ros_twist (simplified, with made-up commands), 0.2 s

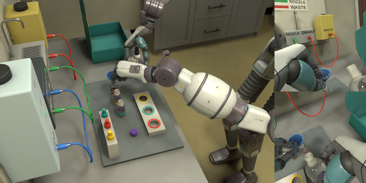R 602 -126 128, 0 68 -74, 70 -53 -48, 46, tips 22 24 153, 30 90 155, 6 90 155. L 710 -68 129, 28 -56 -78, -87 20 -45, 0, tips 21 -48 154, 25 -65 155, 9 -55 79. Base. Camera 890 853 901, -20 -71 -67, -96 29 -2

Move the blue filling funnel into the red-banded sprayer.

right_twist: {linear: {x: 0.000, y: 0.000, z: 0.000}, angular: {x: 0.00, y: 0.00, z: 0.00}}
right_gripper: {position: 0.031}
right_thumb: {thumb_x: 0.000, thumb_y: 0.000, thumb_z: 0.000}
right_index: {index_x: 0.000, index_y: 0.000, index_z: 0.000}
right_middle: {middle_x: 0.000, middle_y: 0.000, middle_z: 0.000}
left_twist: {linear: {x: 0.000, y: 0.000, z: 0.000}, angular: {x: 0.00, y: 0.00, z: 0.00}}
left_gripper: {position: 0.000}
left_thumb: {thumb_x: -0.006, thumb_y: 0.062, thumb_z: 0.017}
left_index: {index_x: -0.011, index_y: -0.044, index_z: 0.019}
left_middle: {middle_x: 0.000, middle_y: 0.000, middle_z: 0.000}
cmd_vel: {linear: {x: 0.000, y: 0.000}, angular: {z: 0.00}}
